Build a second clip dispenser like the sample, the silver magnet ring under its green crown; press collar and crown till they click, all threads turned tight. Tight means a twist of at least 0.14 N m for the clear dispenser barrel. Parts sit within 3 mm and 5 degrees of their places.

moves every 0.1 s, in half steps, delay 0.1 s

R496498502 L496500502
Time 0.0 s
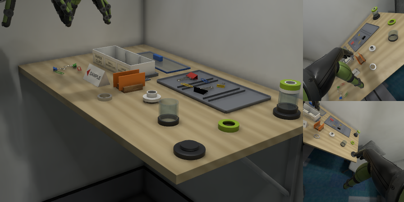C521 R441540469501600500593499537096t515488623i521606624m504606625r487607622l472604602e407528396 L455558562500600500407500462096t515512623i521394624m504394625r487393622l472396602e374539599

B502498498
B508493493
B517486486
B525479479
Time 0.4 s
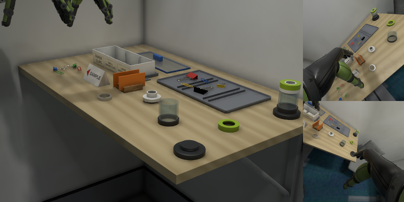C521 R445539464501600500594499535096t515488623i521606624m504606625r487607622l472604602e410528393 L462558557500600500406500465096t515512623i521394624m504394625r487393622l472396602e381540597

L506502498 B532473472
B538467467
B543463463
B546460460
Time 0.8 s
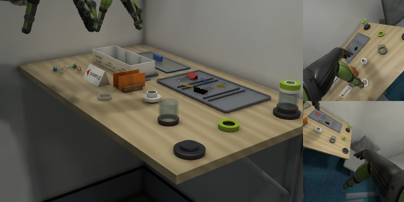C521 R464540444500600500597500525096t515488623i521606624m504606625r487607622l472604602e418528378 L489559534500600500403500475096t515512623i521394624m504394625r487393622l472396602e410539583

B548457457
B550456456
B550456455
B548457456
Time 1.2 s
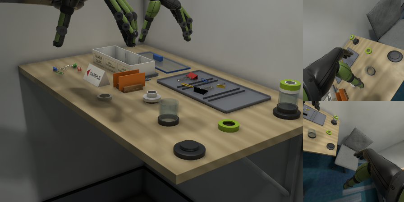C521 R480540418500600500599500513096t515488623i521606624m504606625r487607622l472604602e427528355 L516559505500600500401500487096t515512623i521394624m504394625r487393622l472396602e448539561

B545459460
L500500502 B541464464
B536469468
B530474474
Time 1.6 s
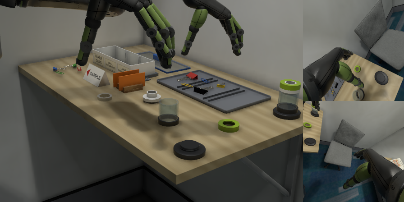C521 R493540392500600500600500502096t515488623i521606624m504606625r487607622l472604602e432528335 L538559474500600500400500498096t515512623i521394624m504394625r487393622l472396602e477539537

B523480480
B515488487
B507495494
hold
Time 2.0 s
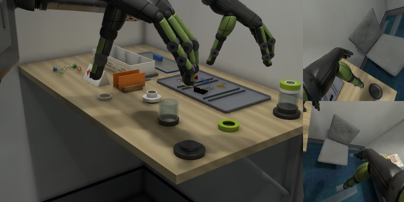C521 R497540382500600500600500497096t515488623i521606624m504606625r487607622l472604602e435528328 L546559462500600500400500502096t515512623i521394624m504394625r487393622l472396602e487539527

hold
hold
hold
hold
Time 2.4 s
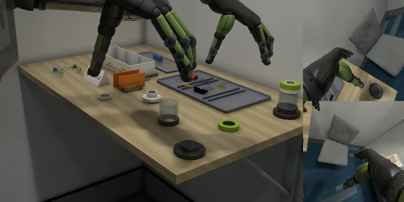C521 R496540383500600500600500497096t515488623i521606624m504606625r487607622l472604602e434528328 L546559463500600500400500502096t515512623i521394624m504394625r487393622l472396602e487539527

hold
hold
hold
hold
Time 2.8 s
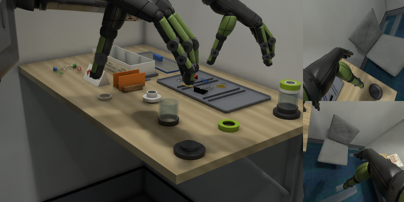C521 R496540383500600500600500497096t515488623i521606624m504606625r487607622l472604602e434528328 L546559463500600500400500502096t515512623i521394624m504394625r487393622l472396602e487539527

Li501500500r500505501
Lm501500500r500528499l501515506
L498498500i502500500m502500500r501560478l505546502
R498498502 Lr502558452l507563477
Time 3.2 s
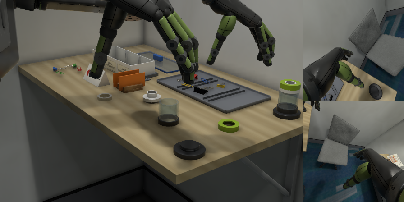C521 R497540383500600500600500498096t515488623i521606624m504606625r487607622l472604602e434528328 L546559462500600500400500502096t515512623i522395624m505394625r486428618l473416609e487539527

Lr504532448l506545454
Lr502507468l503516461
Ll501501482
Lr500500498l500499494
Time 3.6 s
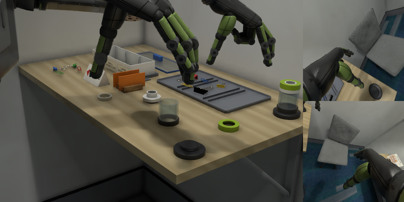C521 R497540383500600500600500497096t515488623i521606624m504606625r487607622l472604602e434528328 L546559462500600500400500502096t515512623i523394624m506394625r490460567l478461564e487539527

L494502508r500500499l501500496
L484512524500498500500l500499497
L473524542500492500500
L463536557500482500500l500500499
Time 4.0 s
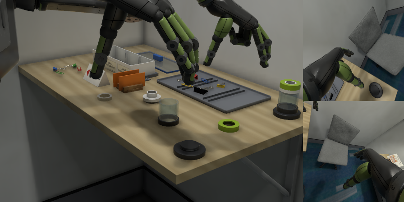C521 R497540382500600500600500497096t515488623i521606624m504606625r487607622l472604602e434528328 L543562467500600500400500500096t515512623i523394624m506394625r490460566l478461560e485542532

L457544567500472500500t500491501i500512501m500509500
L453548571500466500500t500488501i500515501m500512500
L451548573500462500500t500486501i501513500m500512500
L451548575500460502500t500493500i501504500m500510500
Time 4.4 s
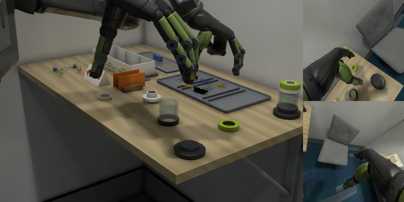C521 R497540383500600500600500498096t515488623i521606624m504606625r487607622l472604602e434528328 L533572482501600500403501475078t515500624i523409625m506405625r490460566l478461560e480550543

L451548575500460502500t500494500i500503500m500505500e469518551
L451548575500460500500t500498500m501500500e469494559
L451548575500462500500t500489500i499507500m500503500r500499499l500500499e471478558
L451548575500462502500t500496500i500501500m500502500r500499500l501500500e471472556
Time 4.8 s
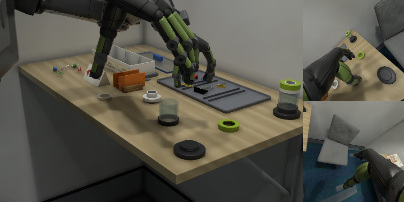C521 R497540383500600500600500497096t515488623i521606624m504606625r487607622l472604602e434528328 L523583498501600499415501448067t515494624i523413625m506410625r490460566l478461559e473551555

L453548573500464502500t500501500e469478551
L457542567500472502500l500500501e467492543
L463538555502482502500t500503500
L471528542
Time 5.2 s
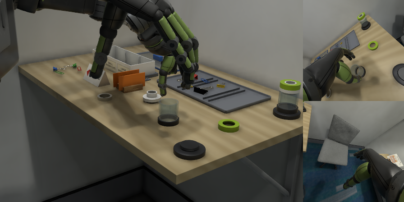C521 R496540383500600500600500497096t515488623i521606624m504606625r487607622l472604602e434529328 L513594513500600500428500431067t515494624i524413625m506412625r490459566l479461560e465549565

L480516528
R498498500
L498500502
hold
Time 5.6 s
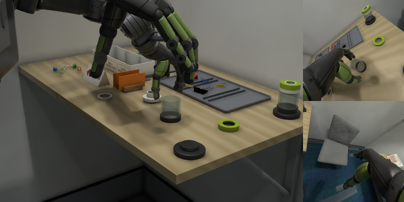C521 R497540383500600500600500498096t515488623i521606624m504606625r487607622l472604602e434529328 L512596516500600500428500431067t515494624i524413625m506412625r490459566l478461560e462549568

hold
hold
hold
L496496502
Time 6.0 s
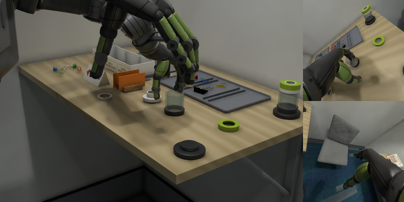C521 R497540383500600500600500497096t515488623i521606624m504606625r487607622l472604602e434529328 L512596516500600500428500431067t515494624i524413625m506412625r490459566l478461560e462549568

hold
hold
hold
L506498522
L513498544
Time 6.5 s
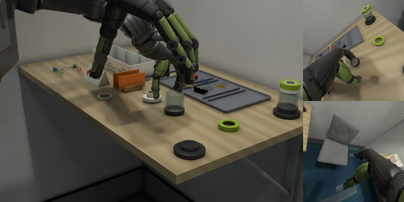C521 R497540383500600500600500497096t515488623i521606624m504606625r487607622l472604602e434529328 L512595516500600500428500431067t515494624i524413625m506412625r490459566l478461560e461549569

L517498560
L519498564
L519498556
L513498540
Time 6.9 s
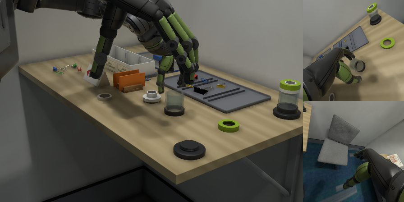C521 R496540383500600500600500498096t515488623i521606624m504606625r487607622l472604602e434529328 L517595530500600500428500431067t515494624i524413625m506412625r490459566l478461560e454546576

L506498522
L500498506
hold
hold
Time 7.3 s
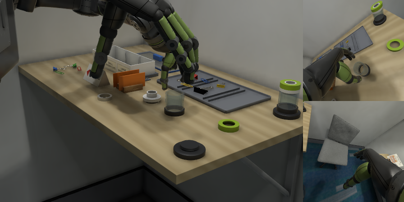C521 R497540383500600500600500497096t515488623i521606624m504606625r487607622l472604602e434529328 L518595533500600500428500431067t515494624i524413625m506412625r490459566l478461560e453546577

hold
L496510500
L496522500e498504500
L498534500e500506498
L498538500
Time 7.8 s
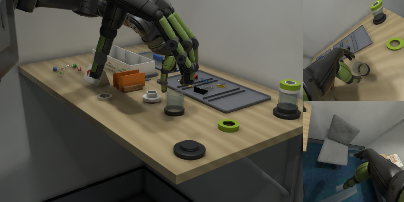C521 R497540383500600500600500498096t515488623i521606624m504606625r487607622l472604602e434528328 L518600533500600500428500431067t515494624i524413625m506412625r490459566l478461560e453547577

L498538500
L498532500t500494500i500506500m500506500
L498520500t500497500i500502500m500502500
L498508500t501484499i500508500m500508499r500500498l501500498
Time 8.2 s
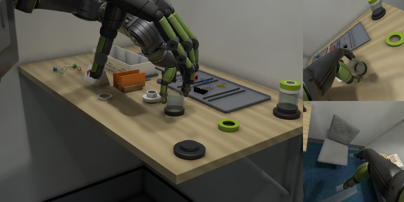C521 R497540383500600500600500498096t515488623i521606624m504606625r487607622l472604602e434528328 L518607533500600500428500431061t515491625i524416625m506415625r490459566l478461560e453549576

L498500500t500496500i500505500m500505500r500501500l501500500
Lt500496500i500505500m500505500
Lt500499500i500501500m500501500l500500501
Lt501482497i499507499m500507498r500499498l500500498
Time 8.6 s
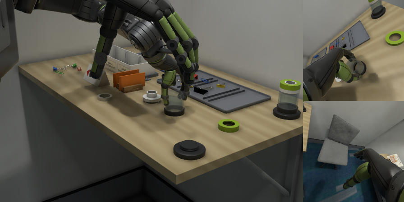C521 R497540383500600500600500497096t515488623i521606624m504606625r487607622l472604602e434528328 L518608532500600500428500430051t515486624i524420626m506420625r490460566l479461560e452550576

Lt502467492i499515498m500514497r500500497
Lt503462488i498519496m500517495l501500497
L498494498t503469491i499516497m500515496r500500497l501500497
L500480488500498500500t502472492i498517497r500500497
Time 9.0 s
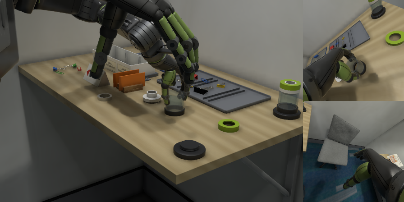C521 R497540383500600500600500497096t515488623i521606624m504606625r487607622l472604602e434528328 L517607532500600500428500430046t515481624i524421625m506421625r491460563l479461556e453549576

L502466472500490500500t502477494i498514498m500513497r500500497l500500498
L503466444500472500500t501482497i498511499m500510499r499500497l500500498
L505472418500454500500t501486498i499509499m500508499l500500498e583518421
L508480402500442500500t501489498i499508499m500506499r500499497l500499498e598500396
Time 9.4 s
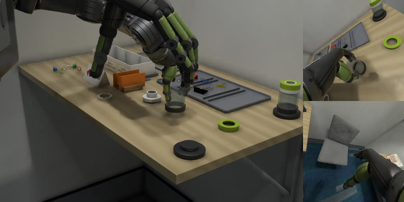C521 R496540383500600500600500497096t515488623i521606624m504606625r487607622l472604602e434528328 L518601521500600500443500418047t515483624i524421625m506421625r490460559l479461554e464552566

L508486394500436500500t501490499i499506500m500505499r500499498l500499498e604454384
L506486394500434500500t501491499i499505500m500504499e596424376
L506484400502432500500t501487498i499506499m500506499r500499499l500499499e576430371
L504486400500432500500t501484498i499508499m500507499e554448371
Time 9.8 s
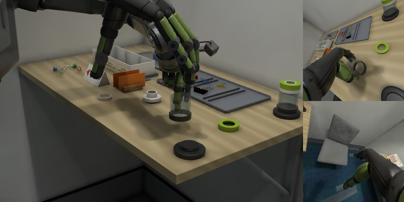C521 R497540382500600500600500497096t515488623i521606624m504606625r487607622l472604602e434528328 L520599501500600500483500402048t516484624i524421626m506421625r490459557l479460552e483540539

L504490400498436500500t501483497r500499499l500499499e538462371
L507492408498446500500t501483497m500508498r499498499e522480384
L505496420500460500500e510492396
L501504440500478500500t500485497m501507498e503492422
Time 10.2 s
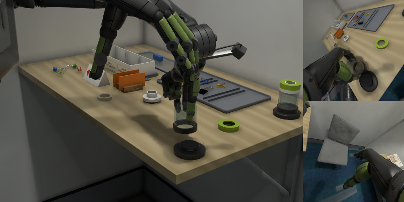C521 R497540382500600500600500497096t515488623i521606624m504606625r487607622l472604602e434528328 L522597478500600501530501405047t516483624i524421626m506421625r490457556l478458551e489534514

L499510462e499490450
L500508484
hold
hold
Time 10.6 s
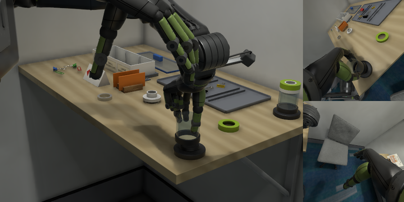C521 R497540382500600500600500497096t515488623i521606624m504606625r487607622l472604602e434528328 L522599472500600501533501405047t515483624i524421626m506421625r490457556l478458551e489533507

Lt501483497i499509499m500508498
hold
L502504504
L506508506e500498492
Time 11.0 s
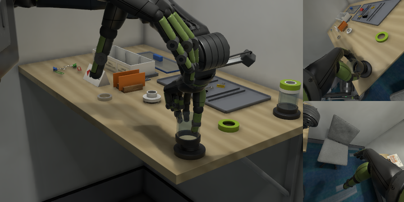C521 R497540382500600500600500498096t515488623i521606624m504606625r487607622l472604602e434528328 L522599472500600500533500405047t515483624i524421626m506421625r490457556l478458551e489534507

L504510504e500494488
L500508502e500494490
L496508502
L498508502
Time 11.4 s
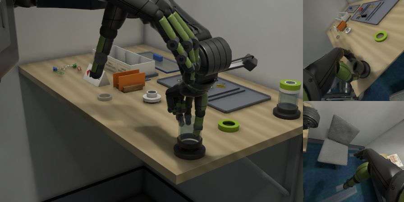C521 R497540382500600500600500497096t515488623i521606624m504606625r487607622l472604602e434528328 L523602473500600500533500405047t515483624i524421626m506421625r490457556l478458551e489533506

L498508502
L498506502
Lt502484498m500507499
hold
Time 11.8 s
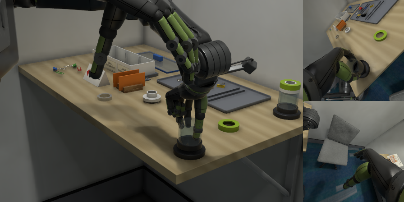C521 R496540382500600500600500497096t515488623i521606624m504606625r487607622l472604602e434528328 L523603473500600500532500405047t515483624i524421625m506421625r490457556l478458551e489533506

L498504502
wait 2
L496508502
L496510502498508500500
L498510502498544500500
L498510502500582500500
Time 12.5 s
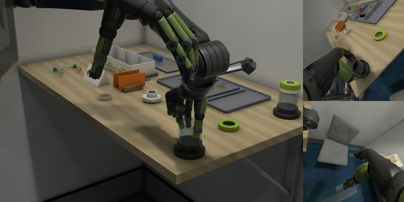C521 R496540382500600500600500498096t515488623i521606624m504606625r487607622l472604602e434528328 L523603473501600500511500401047t516483624i524421625m506421625r490457556l478458551e489532507

L498510502500600500500e503470538
L498510500498604500500e499462548
L500510500498604502500e497466552
L498510500500604502500e493484568
